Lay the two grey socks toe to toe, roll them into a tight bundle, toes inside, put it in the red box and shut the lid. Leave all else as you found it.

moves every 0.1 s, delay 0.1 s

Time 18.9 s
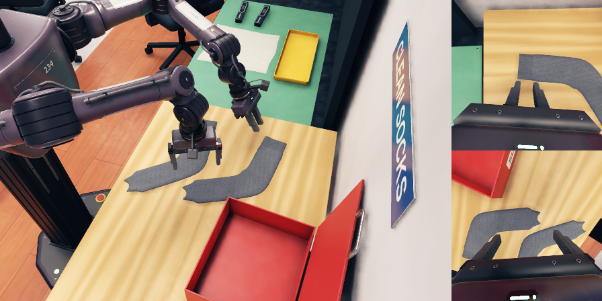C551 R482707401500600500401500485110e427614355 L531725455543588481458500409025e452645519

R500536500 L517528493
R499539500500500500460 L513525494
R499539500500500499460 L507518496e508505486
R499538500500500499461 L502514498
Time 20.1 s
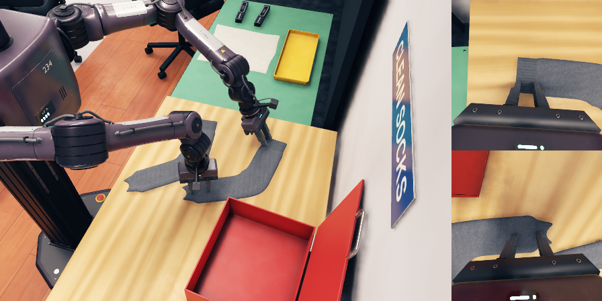C551 R483739402500600500401500485038e433633359 L539739452544588480459500409026e456650511

hold
R503507499499500500490 L497506498500501501490
R506507500499500500490 L496507496500501501490
R508508500500500500490e502511505 L496507494500500501490
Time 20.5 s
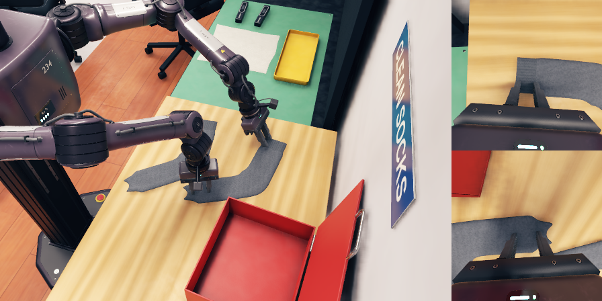C551 R484740402500600499401500486038e434633361 L539739452544588480458500409026e456650511

R508508500e502513504 L495507493
R506508499 L496507495500500501491
R502508499500500500490 L496507497500501501492
R500508499500500500490 L497507498500501502492
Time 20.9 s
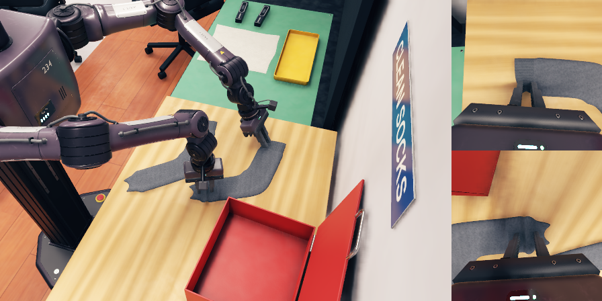C551 R487740403501600500401501485019e434636362 L538739450544587480458500409016e457650511

R498508499500500501490 L497507499500500502492
R498508499500500501491 L497507499500500501493
R497508498499500500495
R497508498499500500495 L497507500501500501495
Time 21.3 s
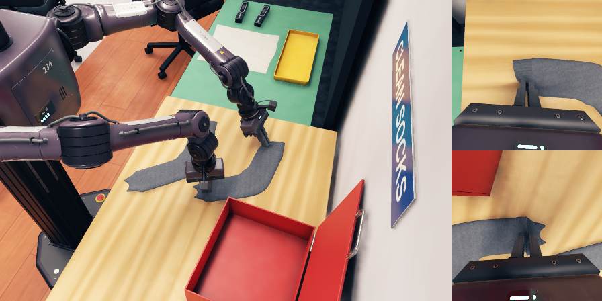C551 R488740403501600500401501486009e434636362 L538739450544588480458500409004e457650511

R497508498500500501495
hold
hold
hold
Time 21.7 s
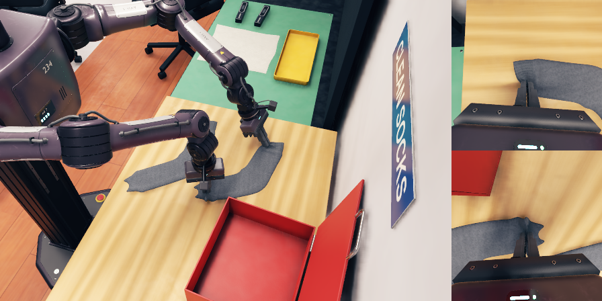C551 R488739403500600500401500486003e434636362 L538739450544588480459500409002e457650511

hold
R493497499 L492496502
R488486501500500500490 L485485504
R481476503500499500500 L477475507500499501500
R472473505500497500500 L466472511500497500500
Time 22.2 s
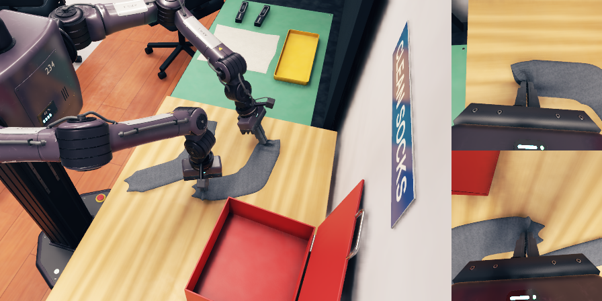C551 R484734404500600500401500485003e433631358 L533733451543588481459500409002e454648517

R463482507500494500500 L455481516500494500500e480490530
R459494509500491500500 L448494518500492500500e477495530
R458500509500490500500 L447501519500491500500e475499528
R458502509500491501500 L447502519500490500500e474499524
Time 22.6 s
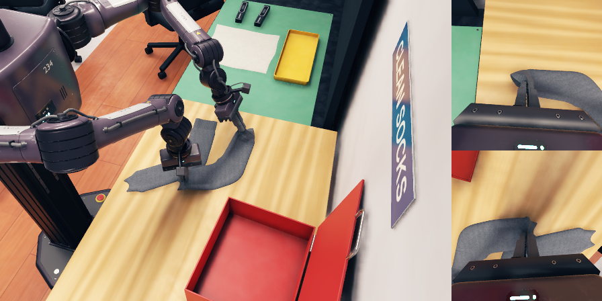C551 R467729407501600500404501473003e430625352 L511728459545588485469500405002e442645530

R458502508500491501500 L448501518500491500500
R459503507500492500500 L449503516500492501500
R461504505500495500500 L453507514500495501500
R464505504500497500500e499498498 L458509510501497500500
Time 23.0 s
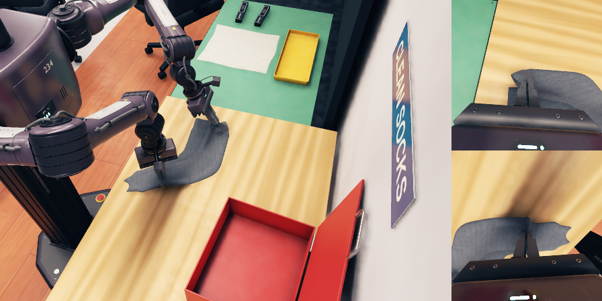C551 R449730411500600500407500463003e430624349 L489729467546588490480499402002e430646540

R467507502e499498499 L461511508
R470509501 L465512508
R482513502 L479513506
R497518504 L494515504
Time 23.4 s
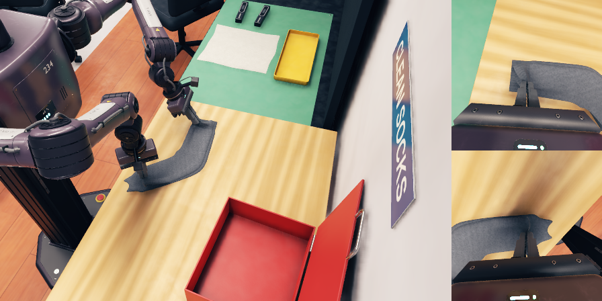C551 R437734412501600499408500462003e430626350 L475734470547588492482500402002e421648544

R505519504 L503515503
R507516503 L505513503
R504510501 L502507501
hold
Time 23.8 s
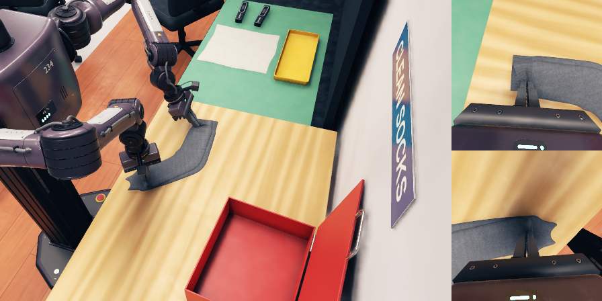C551 R439739413500600499408499462003e432630352 L477738471546588491481500402002e422648544

hold
hold
R500499499498500506500
R499492499495500513500
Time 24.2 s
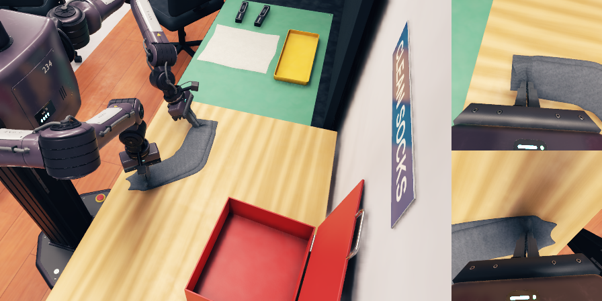C551 R439738413496600498408496462003e432630353 L477738471547588491481500402002e422648544

R498485499493500516500
R497481499493500516500
R496483499494500516500
R496487498494500515500
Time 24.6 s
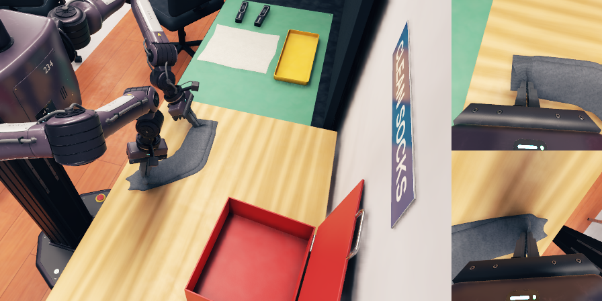C551 R439731413472595488412470464003e433628361 L477738471546588491481500402002e421648544

R497492498495500511500
R497497499497500507500
hold
R498501499500500501500
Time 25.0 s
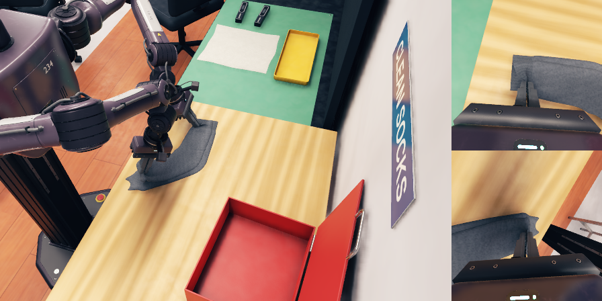C551 R438729413461591484416458465003e433628367 L477738471546588491481500402002e421648544

hold
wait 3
R500501500
hold
hold
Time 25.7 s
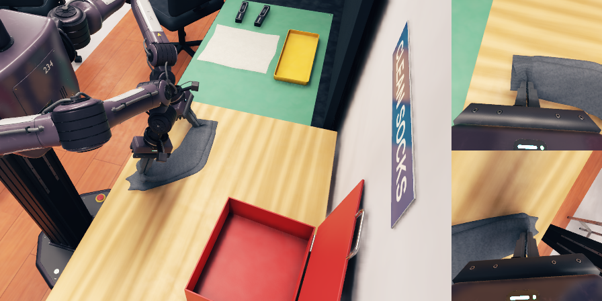C551 R438729413461591484416458465003e433628367 L477738471547588491481500402002e421648544

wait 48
R498504499
R498509498
R501511499501500497500
R504512501503500493500e500499494
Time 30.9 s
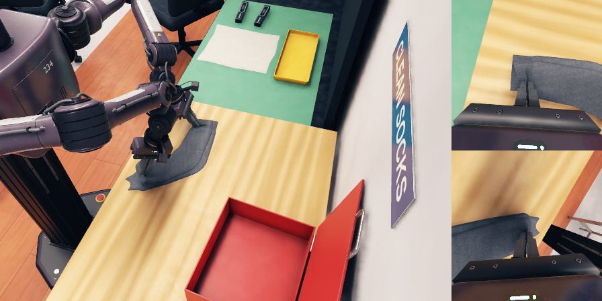C551 R438731413462591484416459465003e433630367 L477738471547588491481500402002e421648544

R506513502505500488500
R506514502506500484500
R505513502507500483500
R504511502507500483500
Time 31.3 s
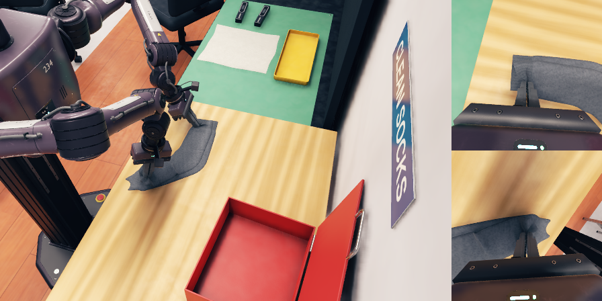C551 R441737414480598491410478463003e433630359 L477738471546588491481500402002e422648544

R502508501506500485500
R500506500505500489500
R499505500503500494500
hold
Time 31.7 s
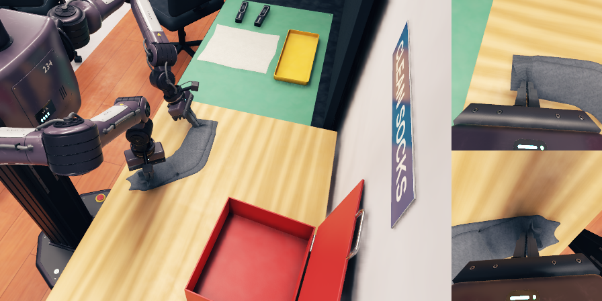C551 R442739414499600500407499462003e432630353 L477738471547588491481500402002e422648544

hold
R497504499500500500540 L499501500500500500540
R494505497 L499500500500500500540
R491505496 L500498499500500500540
